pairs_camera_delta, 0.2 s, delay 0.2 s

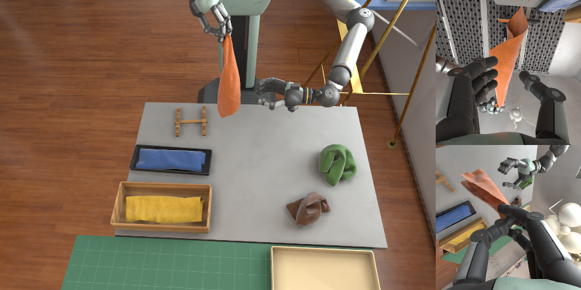R 14 -344 1005, 52 71 47, 80 -21 -56, 0, tips 0 2 143, 23 -7 143, 0 15 149, -23 -4 143. L 157 -184 1168, -99 -6 15, -13 83 -54, 36, tips 0 28 145, 23 -26 146, 0 -26 147, -23 -26 146. Base. Camera 1870, -4 -54 -84

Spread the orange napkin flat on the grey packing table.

R: position x=+0 y=+0 z=+0 rotation rx=+6.1 ry=+8.9 rz=+6.2 thumb thumb_x=+0 thumb_y=+11 thumb_z=-7 index index_x=+0 index_y=+0 index_z=+0 middle middle_x=+0 middle_y=-18 middle_z=-7 ring ring_x=+0 ring_y=+0 ring_z=-1 | L: position x=+0 y=+0 z=+0 grip=+1 thumb thumb_x=+0 thumb_y=+0 thumb_z=+0 index index_x=+0 index_y=+1 index_z=+0 middle middle_x=+0 middle_y=-1 middle_z=+0 ring ring_x=+0 ring_y=+0 ring_z=+0 | base forward=+0 left=+0 turn_left=+0.0
